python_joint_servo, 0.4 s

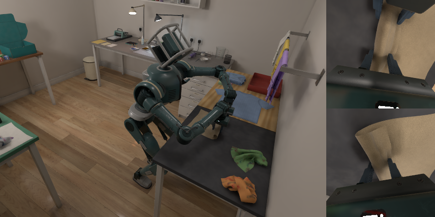R joints 67 13 -67 92 -110 96 162, 446 31 785, 1 20 -98, -100 1 -1, 40. L joints 90 44 -95 106 94 -74 -29, 445 129 787, 1 -21 -98, -100 1 -1, 40. Torso joints 247. Base. Camera 576 -1011 1592, -39 73 -57, 86 50 6
right.servo_j([1.167, 0.223, -1.171, 1.612, -1.912, 1.672, 2.835])
right.gripper.move(0.040)
left.servo_j([1.564, 0.764, -1.664, 1.852, 1.634, -1.285, -0.506])
left.gripper.move(0.040)
torso.move(0.247)
base.move(0.000, 0.000, 0.000)

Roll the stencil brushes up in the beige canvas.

right.servo_j([1.187, 0.261, -1.217, 1.770, -2.083, 1.632, 2.919])
right.gripper.move(0.031)
left.servo_j([1.587, 0.828, -1.671, 2.020, 1.417, -1.208, -0.387])
left.gripper.move(0.031)
